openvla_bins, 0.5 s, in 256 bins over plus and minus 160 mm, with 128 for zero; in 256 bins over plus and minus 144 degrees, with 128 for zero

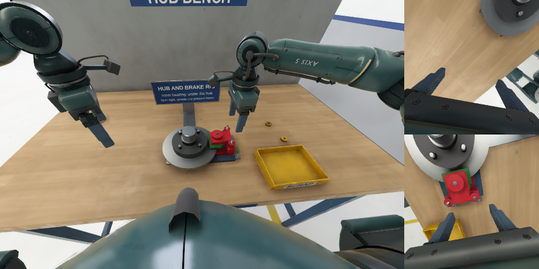R 113 -49 457, 0 69 73, -11 -72 68, 75. L -260 -17 357, 0 70 72, 57 59 -57, 110. Base. Head -5 46. Camera 413, 0 -69 -72

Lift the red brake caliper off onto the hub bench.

92 155 126 128 129 129 173 128 128 128 128 128 128 255 128 128 128 128 128
